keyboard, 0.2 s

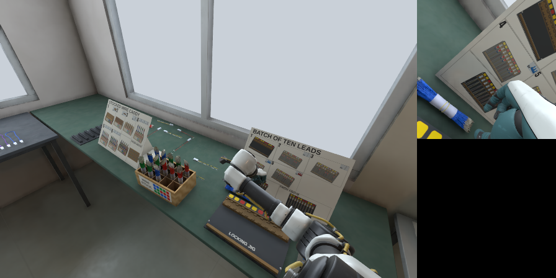R 207 614 543, 12 97 -19, 57 8 81, 19, tips 15 23 124, 15 71 125, 6 43 74, -10 40 66, -22 39 59. Base. Head -40 32. Camera 1470, 1 55 84, 100 -2 0

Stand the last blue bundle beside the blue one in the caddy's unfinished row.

> d1 f21 s3 x1
